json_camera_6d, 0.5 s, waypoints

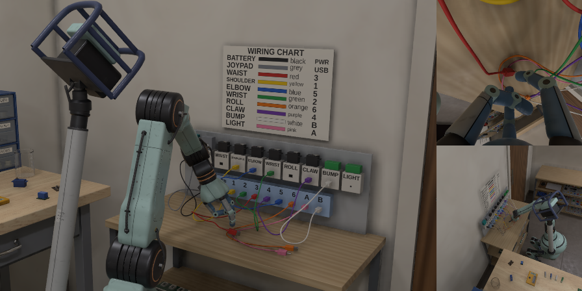R 32 244 1681, 42 89 18, 91 -40 -12, 30, tips 0 28 102, 18 11 147, -18 10 147. Base. Camera 652, 1 -98 -22
{"arm": {"position": [0.032, 0.244, 1.681], "rotation": [0.029, -0.215, 0.976, 0.908, -0.403, -0.116], "gripper": 0.030, "thumb": [0.000, 0.028, 0.102], "index": [0.018, 0.011, 0.147], "middle": [-0.018, 0.010, 0.147]}, "base": [0.000, 0.000, 0.000]}

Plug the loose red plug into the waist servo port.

{"arm": {"position": [0.030, 0.271, 1.687], "rotation": [-0.011, -0.218, 0.976, 0.951, -0.303, -0.057], "gripper": 0.030, "thumb": [0.000, 0.028, 0.102], "index": [0.018, 0.010, 0.147], "middle": [-0.018, 0.010, 0.147]}, "base": [0.000, 0.000, 0.000]}
